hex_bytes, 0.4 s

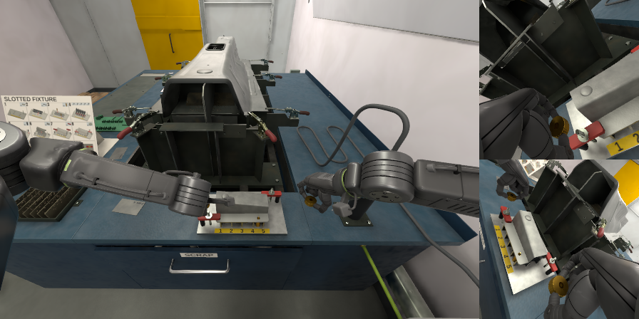R 184 392 289, 0 100 0, -50 0 87, 13, tips 14 21 91, 15 56 92, 6 37 53, -8 36 47, -18 35 42. L -104 455 324, -2 100 2, 17 2 -98, 13, tips 14 -21 91, 14 -55 92, 5 -38 52, -9 -36 47, -18 -35 43. Base. Head 0 40. Camera 1329, 0 65 76, 100 0 0

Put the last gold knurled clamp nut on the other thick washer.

7FC7FD801800800800FFF80080080080080080080080080080080080080080080081D7FD8D880B7F97C6FFF800800800800800800800800800800800800800800800800800800800800
